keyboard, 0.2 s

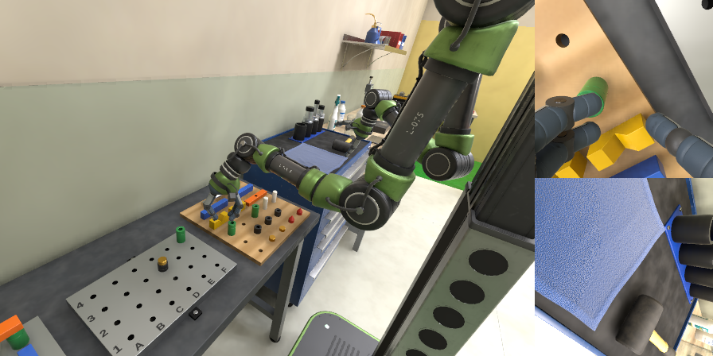R 384 345 1098, -33 67 67, -29 -74 60, 126, tips 0 -75 146, 12 74 147, -12 74 147. L -82 494 650, 0 100 0, -95 0 -31, 32, tips 0 25 145, 12 -24 147, -12 -24 147. Base. Camera 1439, 5 47 88, 99 -11 0

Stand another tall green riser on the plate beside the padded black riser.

L> d12 f4 w5 e1
